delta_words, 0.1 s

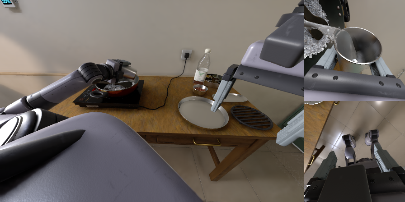R 179 142 133, 0 100 0, 67 0 -74, 94. L -142 202 535, 37 28 89, 38 -92 13, 73. Camera 1173, 0 61 79, 100 0 0

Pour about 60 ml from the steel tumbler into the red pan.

R right 0 L near 1 tipaway 0 close 10
